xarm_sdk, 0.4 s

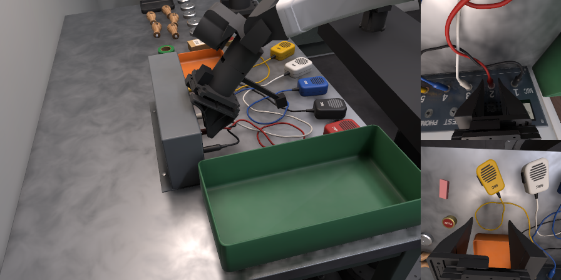R 400 -301 82, -2 -3 -100, -1 100 -3, 75. L 576 42 54, 62 4 -78, -7 100 -1, 30. Camera 622 608 526, -6 -75 -66, -99 14 -7
right.set_servo_cartesian([399.8, -300.6, 81.8, -178.1, -1.2, -179.3])
right.set_gripper_position(850)
left.set_servo_cartesian([575.8, 41.9, 53.9, -179.6, 38.3, -175.6])
left.set_gripper_position(342)

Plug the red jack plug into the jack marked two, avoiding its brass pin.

left.set_servo_cartesian([558.5, 39.1, 78.7, -179.6, 38.3, -175.6])
